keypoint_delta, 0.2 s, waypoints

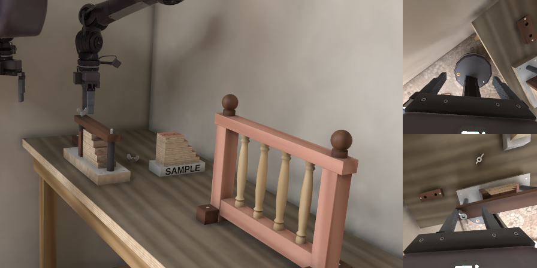R -332 370 1726, 0 100 0, 40 0 -91, 56. L -613 361 1768, 1 100 0, 99 -1 -12, 110. Base. Camera 540, 2 24 97, 100 -7 0

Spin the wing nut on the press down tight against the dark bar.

R516501488496499492503499506 L501500499499500501499499501 B500500500
